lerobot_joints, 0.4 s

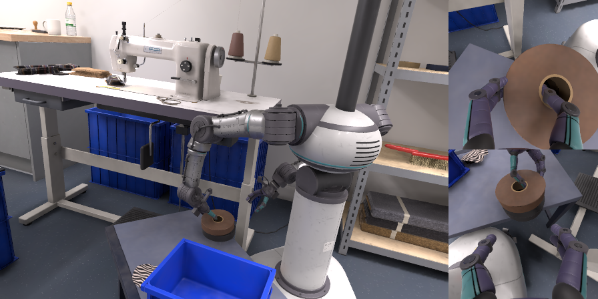R joints 45 20 79 100 -152 -34 110, 218 87 106, 12 68 -72, 98 -18 0, 67, tips 0 -40 96, 8 39 97, -8 39 97. L joints 79 25 -6 81 88 -51 -92, 272 230 54, 24 -61 -76, -93 -36 0, 33, tips 0 24 96, 8 -21 96, -8 -21 97. Torso joints 17. Camera -613 676 673, 83 -45 -34, -44 -89 9
{"right_j1.pos": 45.3, "right_j2.pos": 19.5, "right_j3.pos": 79.4, "right_j4.pos": 100.5, "right_j5.pos": -151.8, "right_j6.pos": -33.9, "right_j7.pos": 110.2, "right_grip.pos": 80, "right_thumb_x.pos": 0.0, "right_thumb_y.pos": -39.7, "right_thumb_z.pos": 96.0, "right_index_x.pos": 7.6, "right_index_y.pos": 38.5, "right_index_z.pos": 96.7, "right_middle_x.pos": -7.6, "right_middle_y.pos": 38.5, "right_middle_z.pos": 96.7, "left_j1.pos": 79.0, "left_j2.pos": 25.3, "left_j3.pos": -5.7, "left_j4.pos": 80.6, "left_j5.pos": 88.2, "left_j6.pos": -51.2, "left_j7.pos": -91.5, "left_grip.pos": 40, "left_thumb_x.pos": 0.0, "left_thumb_y.pos": 23.7, "left_thumb_z.pos": 95.7, "left_index_x.pos": 7.6, "left_index_y.pos": -20.5, "left_index_z.pos": 96.3, "left_middle_x.pos": -7.6, "left_middle_y.pos": -21.2, "left_middle_z.pos": 96.5, "t1.pos": 16.9}

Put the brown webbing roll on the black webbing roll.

{"right_j1.pos": 45.4, "right_j2.pos": 19.5, "right_j3.pos": 79.4, "right_j4.pos": 100.4, "right_j5.pos": -151.7, "right_j6.pos": -33.8, "right_j7.pos": 110.2, "right_grip.pos": 80, "right_thumb_x.pos": 0.0, "right_thumb_y.pos": -39.7, "right_thumb_z.pos": 96.0, "right_index_x.pos": 7.6, "right_index_y.pos": 38.3, "right_index_z.pos": 96.2, "right_middle_x.pos": -7.6, "right_middle_y.pos": 38.3, "right_middle_z.pos": 96.2, "left_j1.pos": 75.1, "left_j2.pos": 22.3, "left_j3.pos": -4.8, "left_j4.pos": 74.3, "left_j5.pos": 85.8, "left_j6.pos": -51.3, "left_j7.pos": -88.5, "left_grip.pos": 23, "left_thumb_x.pos": 0.0, "left_thumb_y.pos": 20.7, "left_thumb_z.pos": 95.1, "left_index_x.pos": 7.6, "left_index_y.pos": -18.7, "left_index_z.pos": 95.9, "left_middle_x.pos": -7.6, "left_middle_y.pos": -19.1, "left_middle_z.pos": 95.9, "t1.pos": 16.8}
